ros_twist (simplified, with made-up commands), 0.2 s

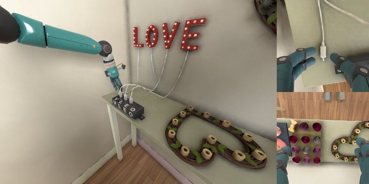R 396 -190 242, 0 0 -100, 0 100 0, 126, tips 0 -75 146, 12 74 147, -12 74 147. L 507 478 48, 21 -7 -98, -30 -96 0, 28, tips 0 23 145, 12 -22 147, -12 -22 146. Base. Head 39 29. Camera 179 57 310, 68 55 -48, 63 -78 0

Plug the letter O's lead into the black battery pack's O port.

right_twist: {linear: {x: 0.000, y: 0.000, z: 0.000}, angular: {x: 0.00, y: 0.00, z: 0.00}}
right_gripper: {position: 0.126}
right_thumb: {thumb_x: 0.000, thumb_y: 0.000, thumb_z: 0.000}
right_index: {index_x: 0.000, index_y: 0.000, index_z: 0.000}
right_middle: {middle_x: 0.000, middle_y: 0.000, middle_z: 0.000}
left_twist: {linear: {x: 0.041, y: -0.008, z: -0.030}, angular: {x: 0.18, y: 0.58, z: -0.02}}
left_gripper: {position: 0.029}
left_thumb: {thumb_x: 0.000, thumb_y: 0.000, thumb_z: 0.000}
left_index: {index_x: 0.000, index_y: 0.000, index_z: 0.000}
left_middle: {middle_x: 0.000, middle_y: 0.000, middle_z: 0.000}
cmd_vel: {linear: {x: 0.000, y: 0.000}, angular: {z: 0.00}}
head: {pan: 0.00, tilt: 0.00}
